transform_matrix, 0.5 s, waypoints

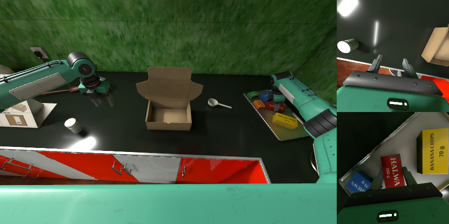R 662 -692 30, -13 -39 -91, -94 34 -1, 56. L 546 307 189, 0 0 -100, 0 -100 0, 60. Base. Head 0 52. Camera 131 -1 652, 61 0 -79, -1 -100 0
right matrix: -0.316 -0.939 -0.133 0.662 -0.857 0.343 -0.386 -0.692 0.408 -0.008 -0.913 0.030; gripper: 0.056
left matrix: 1.000 0.004 0.001 0.546 0.004 -1.000 0.004 0.307 0.001 -0.004 -1.000 0.189; gripper: 0.060
base: 0.000 0.000 0.000
head: -0.005 0.905

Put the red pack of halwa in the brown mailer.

right matrix: -0.316 -0.940 -0.133 0.662 -0.857 0.342 -0.386 -0.690 0.408 -0.008 -0.913 0.060; gripper: 0.052
left matrix: 1.000 0.004 0.001 0.546 0.004 -1.000 0.003 0.308 0.001 -0.003 -1.000 0.189
